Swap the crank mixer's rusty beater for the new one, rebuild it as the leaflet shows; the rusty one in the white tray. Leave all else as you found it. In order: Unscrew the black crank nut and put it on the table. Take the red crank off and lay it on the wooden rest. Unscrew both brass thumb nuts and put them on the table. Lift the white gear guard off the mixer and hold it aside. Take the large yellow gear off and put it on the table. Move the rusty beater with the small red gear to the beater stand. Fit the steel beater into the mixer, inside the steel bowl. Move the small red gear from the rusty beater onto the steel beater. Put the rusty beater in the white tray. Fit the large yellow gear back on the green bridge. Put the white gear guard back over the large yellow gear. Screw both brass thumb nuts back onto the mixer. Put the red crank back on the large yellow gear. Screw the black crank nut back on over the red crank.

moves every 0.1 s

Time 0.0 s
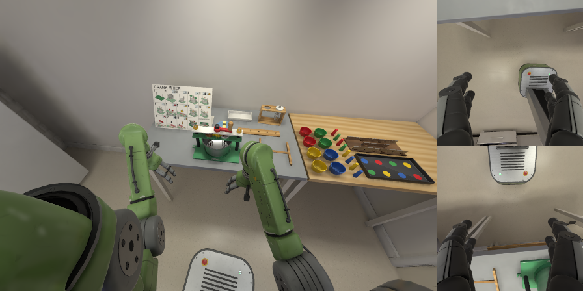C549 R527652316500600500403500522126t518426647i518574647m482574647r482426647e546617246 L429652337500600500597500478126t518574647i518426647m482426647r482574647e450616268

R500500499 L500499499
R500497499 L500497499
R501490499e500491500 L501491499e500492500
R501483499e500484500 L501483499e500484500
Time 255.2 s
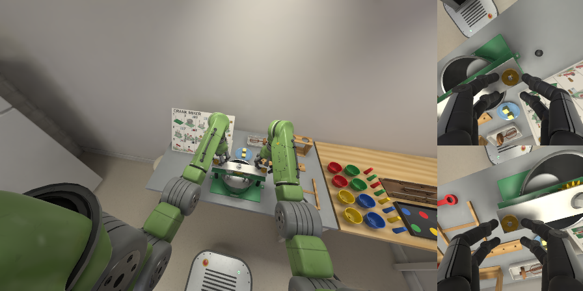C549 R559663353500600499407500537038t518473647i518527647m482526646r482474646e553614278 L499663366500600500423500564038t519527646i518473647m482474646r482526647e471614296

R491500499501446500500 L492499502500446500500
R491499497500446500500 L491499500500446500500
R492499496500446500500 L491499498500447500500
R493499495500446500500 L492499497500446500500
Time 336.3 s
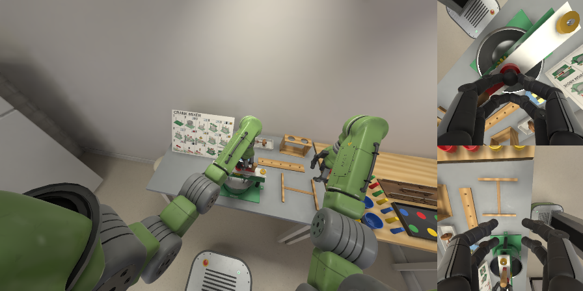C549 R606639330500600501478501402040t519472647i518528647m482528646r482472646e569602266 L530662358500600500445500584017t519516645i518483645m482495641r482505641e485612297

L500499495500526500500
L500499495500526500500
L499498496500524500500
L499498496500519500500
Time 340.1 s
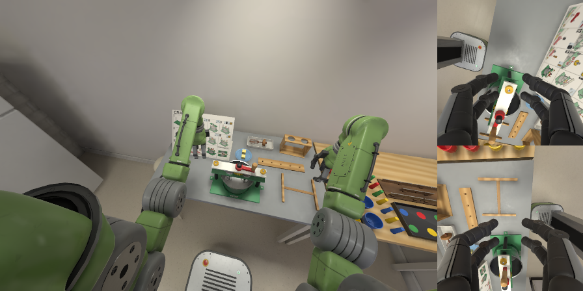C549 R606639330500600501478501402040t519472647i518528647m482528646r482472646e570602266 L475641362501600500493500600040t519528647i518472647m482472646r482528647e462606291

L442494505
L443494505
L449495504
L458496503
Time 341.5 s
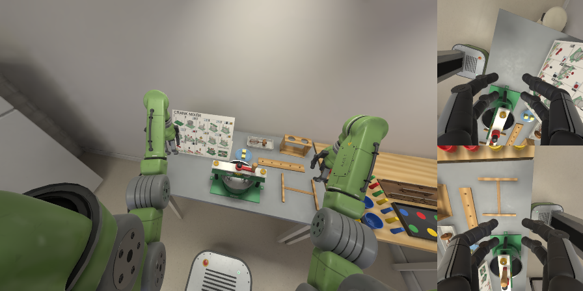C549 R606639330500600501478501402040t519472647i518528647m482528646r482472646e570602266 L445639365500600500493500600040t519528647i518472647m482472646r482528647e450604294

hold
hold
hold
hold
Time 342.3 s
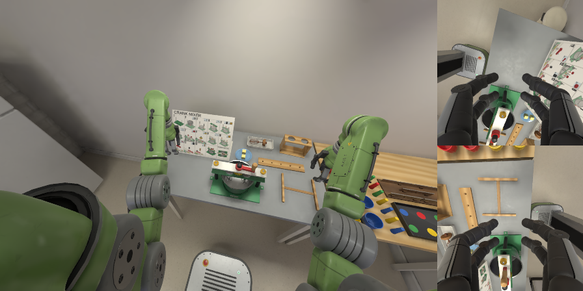C549 R606639330500600501478501402040t519472647i518528647m482528646r482472646e570602266 L445639365500600500493500600040t519528647i518472647m482472646r482528647e451604294

done
